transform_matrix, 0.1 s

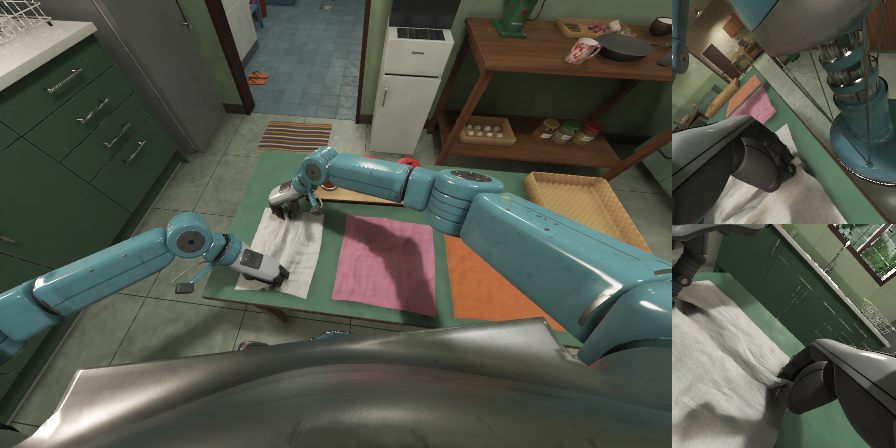R 501 94 798, 0 0 -100, 22 98 0, 0, tips 16 45 122, 21 59 124, 4 60 124. L 310 136 799, 0 0 -100, 22 98 0, 0, tips 16 -43 122, 20 -57 125, 5 -55 123. Base. Camera 135 -7 1348, 51 -5 -86, -10 -100 0
right matrix: -0.976 0.220 -0.002 0.501 0.220 0.976 -0.001 0.094 0.002 -0.001 -1.000 0.798; gripper: 0.000; thumb: 0.016 0.045 0.122; index: 0.021 0.059 0.124; middle: 0.004 0.060 0.124
left matrix: -0.976 0.218 0.002 0.310 0.218 0.976 0.002 0.136 -0.002 0.002 -1.000 0.799; gripper: 0.000; thumb: 0.016 -0.043 0.122; index: 0.020 -0.057 0.125; middle: 0.005 -0.055 0.123
base: 0.000 0.000 0.000

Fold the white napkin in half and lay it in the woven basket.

right matrix: -0.976 0.219 -0.002 0.501 0.219 0.976 -0.002 0.094 0.002 -0.003 -1.000 0.806; thumb: 0.018 0.061 0.114; index: 0.020 0.044 0.118; middle: 0.004 0.056 0.122
left matrix: -0.976 0.217 0.002 0.310 0.217 0.976 0.001 0.136 -0.001 0.002 -1.000 0.808; thumb: 0.018 -0.060 0.114; index: 0.020 -0.042 0.118; middle: 0.005 -0.051 0.121
